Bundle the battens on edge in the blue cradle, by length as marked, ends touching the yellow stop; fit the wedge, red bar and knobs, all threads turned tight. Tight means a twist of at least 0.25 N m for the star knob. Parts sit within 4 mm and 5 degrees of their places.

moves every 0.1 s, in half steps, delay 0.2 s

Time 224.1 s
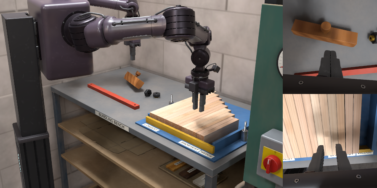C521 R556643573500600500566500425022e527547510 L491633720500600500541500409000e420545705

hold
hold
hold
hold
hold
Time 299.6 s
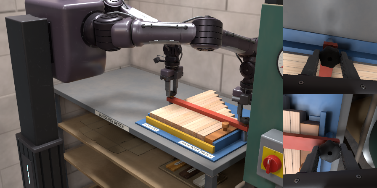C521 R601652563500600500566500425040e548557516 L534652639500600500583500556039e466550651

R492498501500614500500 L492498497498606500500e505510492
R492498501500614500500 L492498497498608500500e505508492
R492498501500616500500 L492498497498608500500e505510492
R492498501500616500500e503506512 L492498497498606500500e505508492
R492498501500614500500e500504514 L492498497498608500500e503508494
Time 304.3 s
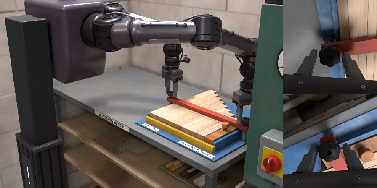C521 R601652563500600500417500444050e548554518 L534652638500600500564500423050e465560654

R496498500500460500500 L496498500500460500500
R496498500500464500500 L496496500500464500500
R496498500500464500500 L494498499500464500500
R498498500500462498500 L496500502500462500500e505500491
R496496500500438498500e501504506 L496500500500438500500
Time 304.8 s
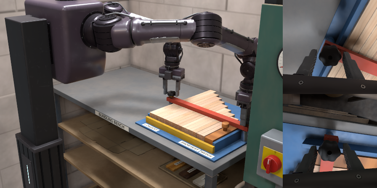C521 R601652563499600500449499414050e548553519 L534652638500600500590500457050e465560654

R496496500500408500500 L496496500500410500500e505502492
R496498500500394500500e503504510 L494498499500394500500e505498494
R498496500500390500500e501510506 L496498500500392500500e505498491
R496500498500388500500 L496500502500390500500e505504492
R496498500500388500500e503502510 L496498502500390500500e505502494
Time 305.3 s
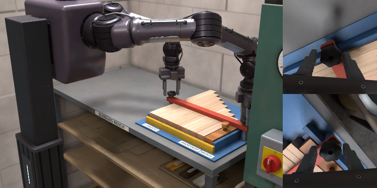C521 R601652563500600500530500405050e548553518 L534652638500600499593500538050e465559654

R496496500500390500500 L494498499500390500500e505500492
R496498500500392500500e503504510 L496498500500392500500
R498496502500414500500 L496500500500416500500e505508491
R496500498500444500500 L496500502500446500500e505498491
R496496500500460500500 L496496500500460500500
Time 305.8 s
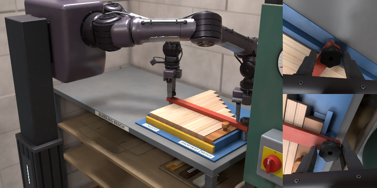C521 R601652563500600500596500473050e548553518 L534652638500600500520500598050e465560654

R496496500500464500500e503506506 L494496499500464500500
R496498502500464500500 L494500499500464500500e505500491
R496500500500462500500 L496500500500462500500
R496496500500438500500 L496498500500440500500e507504491
R498496500500412500460 L496496502500414500460e507504491
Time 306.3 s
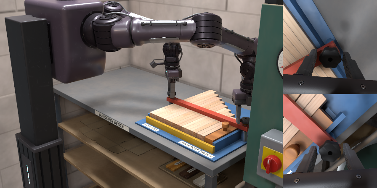C521 R601653563500600500599500510050e548553518 L534652638500600500483500599050e465559654

R496498500500432500460 L496498500500432500460
R496498500500472500460 L496500500500472500460
hold
R496496500500500500460 L494498499500500500460
R496496500500500500490 L494498499500500500490
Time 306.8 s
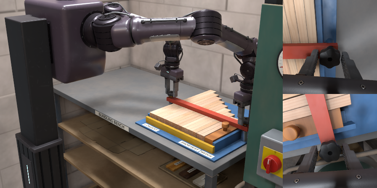C521 R601652563500600500585500553040e548551519 L534652638500600501442499581040e465560654

R496496500500502500490 L494498499500502500490
R496496500500514500490 L494498499500514500490
R496496500500530500500 L496498500500530500500
R496496500500536500500 L496498500500536500500
R496496500500538500500 L496498500500538498500
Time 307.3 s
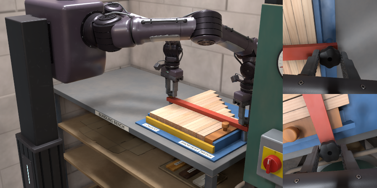C521 R601652563500600500590500544039e548552519 L534652638500600501451499587040e465559654

R496496500500538498500 L496498500500538500500
R496496500500538498500 L496498500500538500500e508488487
R496496500500538500500 L496498498500538498500
R496496500500538500500 L496498498500538500500
R496496500500538498500 L496498498498538500500
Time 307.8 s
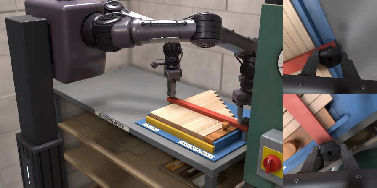C521 R601652563500600500600500508039e548554518 L534652639500600501486499599040e465556653

R496496500500538500500 L496498498498538500500
R496496500500538500500 L494498497500538500500
R496496500500540498500 L494498497500540498500
R496496500500564500500 L494498497498564500500
R496496500500592500500 L494498497498592500500e506478485
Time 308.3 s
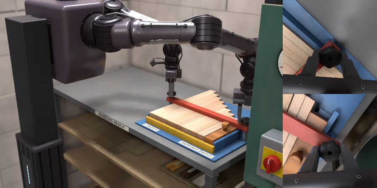C521 R601652563500600500596500471039e548555517 L534652639500600501523499597040e465554653

R496496500500584498500e501508508 L494498497500584500500
R496496500500556500500 L494498495500558500500e505502492
R496496500500542500500e503502512 L494498495498542500500
R496496500500538498500 L494498495498538500500
R496496500500536500500 L494498495498538500500e502508496
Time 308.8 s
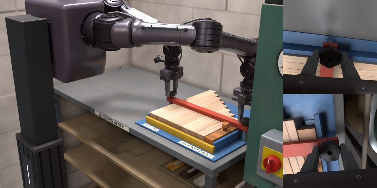C521 R601652563500600500558500419039e548557517 L534652639500600500577500563040e466550651

R496496500500538500500 L494498495498538500500
R496496500500538498500 L494498495498538500500e505508492
R496496500500538500500 L494498495498538500500e505512492
R496496500500538500500 L494498495498536500500
R496496500500538500500 L492498495498536500500
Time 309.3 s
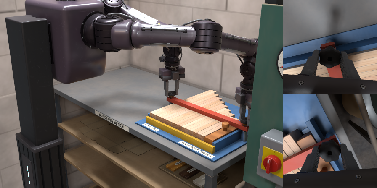C521 R601653563500600500525500403039e548558516 L534652639500600500595500531040e466550652

R496496500500538500500 L492498495498538500500e502508496
R496496500498538500500 L492498495500540500500e505512491
R496496500498564500500 L492498495498564500500e505508491
R496496500500596498500 L492498495498594500500e505506491
R496498500498610498500 L492498495500610500500e505506491
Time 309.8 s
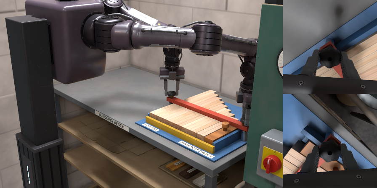C521 R601653563499600500481500402039e548560516 L534652639500600500599500487040e466550652

R496498498498610500500e502504514 L492498495498612500500e505510491
R496496500500588500500 L492498495498588502500e505506494
R496496500500558500500 L491498495500558502500e505504492
R496496500500542500500 L490498497500542500500e503508494
R496496500500538500500e504500515 L490498497498538502500e505510492
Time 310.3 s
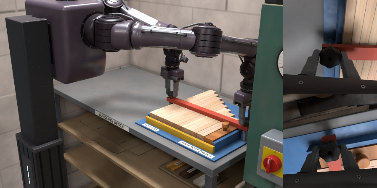C521 R601653563500600500413500451039e547561515 L535652639500600500554500416040e466550651

R496496500500538500500 L490498497500538502500
R496496500500538500500e506494517 L490498497500538502500
R496496500500538500500 L490498497500536502500e505508494
R496496500500538500500 L490498497500536502500e505512494
R496496500500538500500 L490498497500538502500e505504492
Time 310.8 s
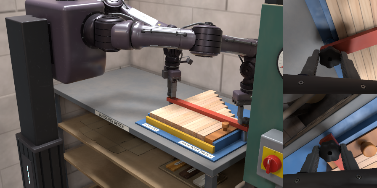C521 R601653563500600500401500486039e548560516 L535652639500600500520500402040e466550651

R496496500500538500500 L490498497500538502500e505506494
R496496500500536500500 L490498497500538502500e505508494
R496496500500538500500 L490498497500540502500e505506494
R496496500500564500500e504500517 L490498497500562502500e505508491
R496498500500596500500 L490498499500594502500e505504492
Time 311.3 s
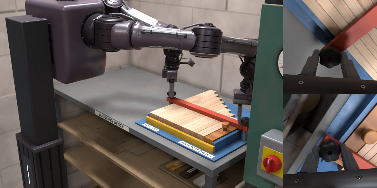C521 R601653563500600500403500523039e547561515 L535652639500600500482500402040e466550651

R496498500500610500500e502500514 L490498499500610502500e505502492
R496498500500614500500 L490498499500614500500e505504489
R496498500500616500500 L492498499500614500500e505506491
R496498500500614500500e503504512 L492498499500614500500e505498489
R496498500500614500500 L492498499500614500500e506486483
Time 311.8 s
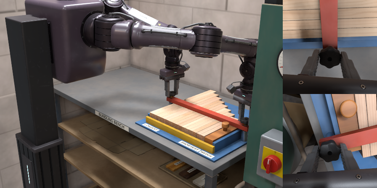C521 R601653563500600500468500595039e547561516 L534652638500600500407500463040e466550651

R496498500500612500500 L492498499500612500500
R496498500502576500500 L492498499500574500500
R496496500502530500500 L494498499500528500500
hold
hold
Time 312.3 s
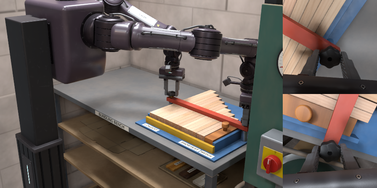C521 R601653563500600500544500590039e547563516 L534652638500600500408500538040e467545648

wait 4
R496494500500500498511 L494498499500500500510
hold
hold
hold
L494498501
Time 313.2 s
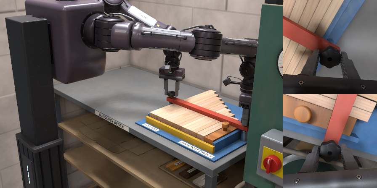C521 R601653563500600500544500590039e547563515 L534652638500600500408500539040e467545648

R494498499
R496500502500482500500 L498500502500482500500
R496500502500436500500 L498500500500436500500
R496498500500400500500e507490513 L496498500500400500500
R496496500500388500500 L496498502500388500500
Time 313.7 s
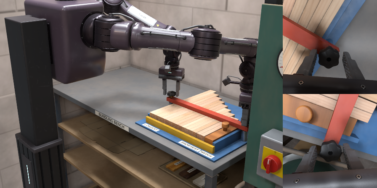C521 R601652563500600500532500595050e547562515 L534652638500600500404500527050e467547649

R496496502500386500500 L496498502500388500500
R496498500500384500500 L496498500502386500500
R496498500500384500500e504488515 L496498500502386500500
R496498500500386500500 L496498500500388500500
R496496500500386500500 L494498499500386500500
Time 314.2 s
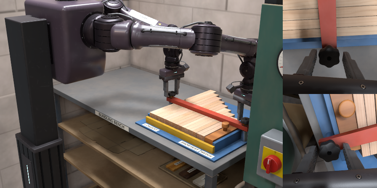C521 R601652563500600500432500573050e548559516 L534652638499600500431500428050e466556652

R496496500500386500500e504484517 L494498499500386500500e502518496
R496496500500386498500 L496500500500386500500e503504490
R496498500500386498500 L496500500500386500500
R496498500500386500500 L496498500500388500500e501508494
R496498500500386500500 L496498500500388500500e505498492
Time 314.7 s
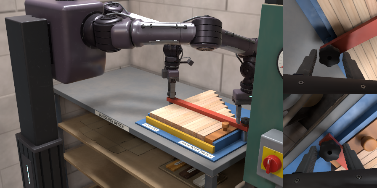C521 R601652563500600500404500472050e548554517 L534652638499600500532500405050e465560654

R498496500500386500500e502494514 L496496500500386500500e505496492
R496496500500386500500 L496498500500386500500e505502492
R496498500500386500500e503504510 L496500502500386500500e505506494
R498496502500386498500e501510506 L496498502500386500500e505500492
R496500498500386500500 L496498500500386500500e505502492
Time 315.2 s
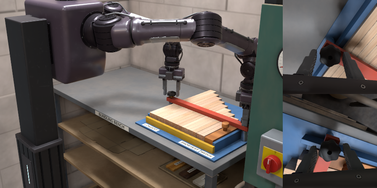C521 R601652563499600500481500402050e548552519 L534652638500600499599500485050e465560654

R496498500500386500500e503504508 L496498500500386500500e505502492
R496496502500386498500 L494500499500388502500e505506489
R496498500500386500500 L494498501500386502500e507504489
R496496500500386500500e503502510 L494498499500386500500e505498492
R496496500500386500500 L496498502500386500500
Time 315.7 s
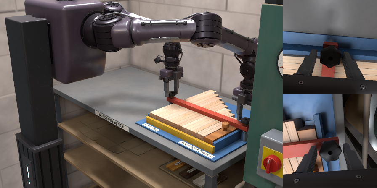C521 R601653563500600500579500438050e548552519 L534653638500600500559500581050e465560654

R494500497500384500500e503506510 L496500500500386500500e505504491
R498496502500384500500e503506508 L496498500500386500500e505498491
R496498498500404500460 L496496500500404500460
R498498500500450500460 L494498499500450500460
R496496502500486500460 L496498502500486500460
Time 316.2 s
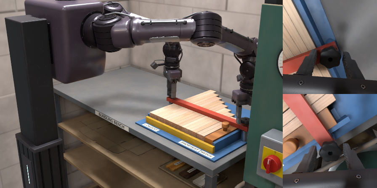C521 R601652563500600500591500541050e548552518 L534652638500600500457500590050e465560654

hold
R496498500500500500490 L496498500500500500460
R496498500500500500490
R496498500500518500490 L496498500500520500500
R496498500500564500500 L496500500500564500500e508482487
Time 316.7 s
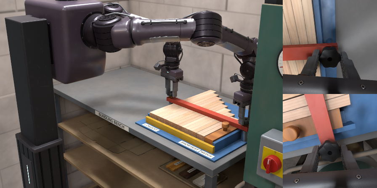C521 R601652563500600500585500553039e548552519 L534652638500600500445500583040e465561654

R496498500500600500500 L496500500500600498500
R496498500500612500500 L496500498500612500500
R496498500500616500500 L496500498500616500500
R496498500500614500500e501512506 L496500498500616500500e510472481
R494498499500614500500 L494500497500614500500
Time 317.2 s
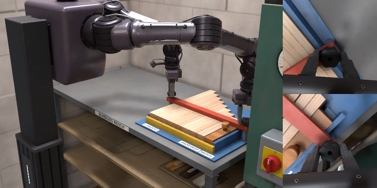C521 R601652563500600500598500479039e548557517 L534652639500600500518500598040e465554653

R494498499500616500500 L494500497498614500500e505492489
R494498499500614500500 L494500495498614500500e505506492
R494498499500614500500 L494500495498614500500e505510492
R494498499500616500500 L494500495498616500500e505510492
R494498499500614500500 L492500495498616500500e502510496
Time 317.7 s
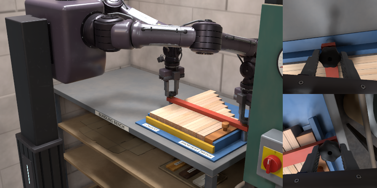C521 R601652563500600500526500403039e548560516 L534652639500600500596500529040e466550651

R494498499500614500500e501502512 L492500495498614500500e503508494
R494498499500614500500 L492500495500614500500e505510494
R494498499500614500500e500502514 L492500495500614500500e503510494
R494498499500614500500 L491500495498614500500e505506489
R494498499500616500500 L491500495498616502500e505504492
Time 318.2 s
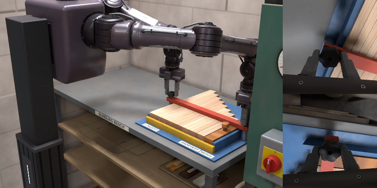C521 R601653563500600500426500433039e548561515 L535652639500600500569500427040e466551651

R494498499500616500500e506502515 L490500497500616502500e505510491
R496498500500614500500 L490500497500614502500e505510494
R496498502500614500500e504500515 L490500497500614502500e507510491
R496498500500614500500 L490500499500614502500e505506494
R496498500500614500500e505506513 L490500499500614500500e505504491
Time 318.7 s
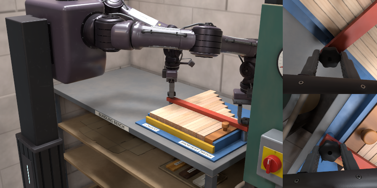C521 R601653563500600500407500536039e547561515 L535652638500600500466500406040e466551651

R496498500500616500500e502500514 L490500499500614500500e503506492
R496498500500616500500 L492500499500614500500e505504491
R496498500500614500500 L492500499500614500500e506492487
R496498500500614500500 L492500499500614500500
R496498500500596500500 L492500501500596500500
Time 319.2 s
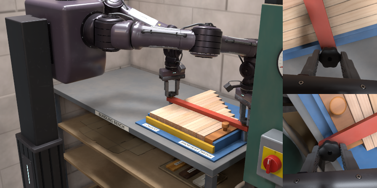C521 R601653563500600500490500600039e547562515 L534653638500600500401500487040e466549650

R496498500500552500500 L492500501500552500500
R496498500500516500500
hold
L494500499500500500500
hold
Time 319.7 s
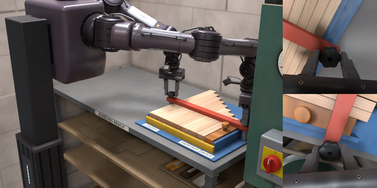C521 R601653563500600500545500590039e547564515 L534653638500600500409500542040e467545648

hold
R496498500500500500511 L494500499500498500511
hold
hold
hold
L496498502
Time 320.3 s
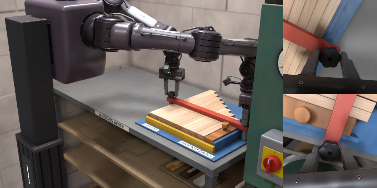C521 R601653563500600500545500590048e547564516 L534653638500600500410500543049e467546648

hold
R496498502500482500500 L496498500500480500500
R496498500500436500500e501488510 L496498500500436500500
R496496500500400500500 L496498502502400500500
R496496500500388500500 L496498502502388500500
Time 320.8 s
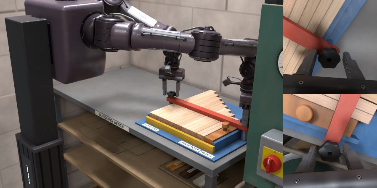C521 R601653563500600500524500597050e547563516 L534653638500600500402500521051e467547649

R496498502500386500500 L496498500500386500500
R496498500500386500500 L496498500500386500500
R496498500502386500500e505484513 L496500502500386500500
R496496500502386500500 L496500500500386500500
R496496500500386498500 L496498500500386500500
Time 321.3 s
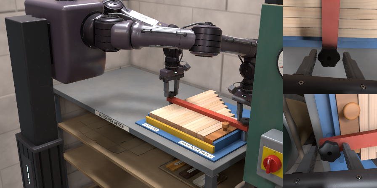C521 R601653563499600500425499566050e548559516 L534653638499600500436499423051e466556652

R496498500500386498500 L496498500500386500500e502520496
R498498500500386500500 L496498500502386500500e505508492
R498496502500386500500e504486521 L496498500502386500500e505506491
R496496500500386500500 L496498500500386500500e503504492
R496496502500384498500 L496498502500384498500e505498494
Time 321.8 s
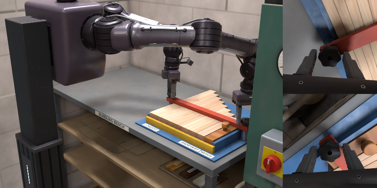C521 R601653563499600500407499463050e548556517 L534653638499600500540500408051e465560653

R494502499498386498500 L492502499500386500500e505504494
R496496500500386500500e503500512 L496498500500386500500e505500491
R496498498500386500500 L496498500500386500500
R498498498500386500500e501504508 L496498500500384500500e503504492
R498496502500386500500 L494500499500384500500e505498492
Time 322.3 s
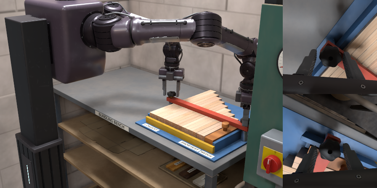C521 R601653563500600500491500400050e548552519 L534653638500600500600500494051e465560654

R496496500500386500500e501504510 L496496500500386500500e505500491
R496496500500386500500e501510506 L496498502500386500500e505506491
R496500498500386500500 L496498502500386500500e507502491
R496498500500386500500e501504508 L496498500500386500500e505502489
R496496502500386500500 L496498500500386500500e505504491
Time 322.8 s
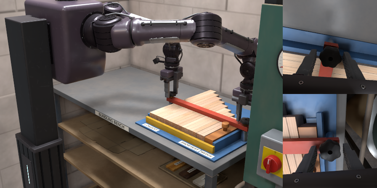C521 R601653563500600500584500446050e548553519 L534653638500600500550500586051e465560654

R496498500500386500500e501504506 L494500499500386500500e505504491
R498496502502384500500 L494498499500384500500e505500491
R496498500500404500460 L496498500500404500460
R496498500500448500460 L496498500500448500460
R496498500500486500460 L496500500498486500460
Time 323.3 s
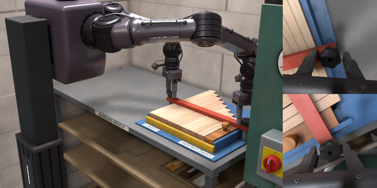C521 R601653563500600500589500546050e548552519 L534653638500600501451499587051e465560654

hold
R496496500500500500490 L496498500500500498460
R496496500500500500490
R496496500500518500490 L496498500500518500500
R496496500500564500500 L496498500500564500500
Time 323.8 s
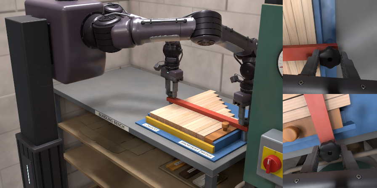C521 R601653563500600500585500552039e548551519 L534653638500600500445500583039e465561654

R496496500500600500500 L496498500500600498500
R496496500500612500500 L496498498500612498500e507470489
R496496500500614500500 L496498498500614500500
R496496500500616500500 L496498498500616500500
R494496499500616500500 L496498498500616500500
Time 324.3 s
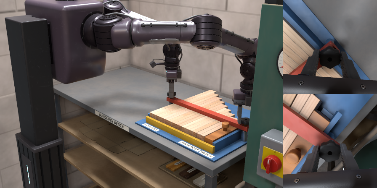C521 R601653563500600500595500468039e548555517 L534653639500600500528500596039e466554653

R494496499500614500500 L494498495500614500500e505490491
R494496499500614500500 L494498495500614500500e505504492
R494496499500614500500 L494498495498616500500e505506492
R494496499500614500500 L494498495498616500500e505502492
R494498499500614500500 L492498495500614500500e505506492
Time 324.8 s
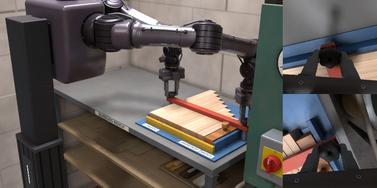C521 R601653563500600500514500401039e548559516 L534653639500600500598500518039e466551652

R494498499500616500500 L492498495500614500500e505508492
R494498499500616500500e506504515 L492498495498614500500e505506491
R494498499500614500500 L492498495498616500500e505506491
R494498499500614500500e506502517 L491498495498616500500e503508492
R494498499500614500500 L491498495500614500500e503510494
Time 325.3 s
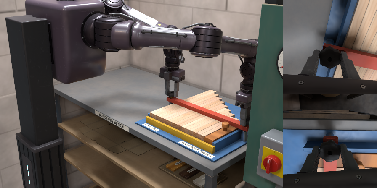C521 R601653563500600500418500443039e547561515 L535653639500600500560500420039e466551651

R496498500500614500500e502506514 L490498497500614502500e505512492
R496498500500614500500e506498517 L490498497500614502500e507508491
R496498500500616500500 L490498497500614502500e507506493
R496498500500616500500e502504514 L490498499500614502500e505504489
R496498500500614500500 L490498499500614502500e505502491
